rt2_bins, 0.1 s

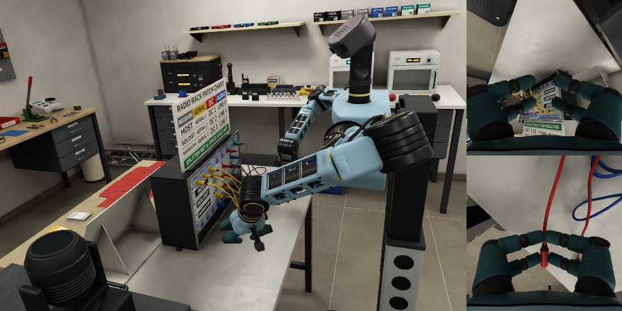R 323 -202 858, 2 1 -100, 82 -57 1, 0, tips 19 -6 109, 19 7 109, -19 12 108, -19 -11 108. L 315 363 1045, 34 -43 -84, 79 61 1, 21, tips 19 18 109, 19 -19 109, -19 -19 109, -19 19 109. Base. Camera 15 1094 1607, 36 -85 -38, -93 -36 -8

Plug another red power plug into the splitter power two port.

0 130 133 144 128 130 164 255 128 128 128 128 128 128 128 128 128 128 128 128 128 128 128 128 128 128 208 128 128 128 128 128 128 128 128 128 128 128 128 128 128 128
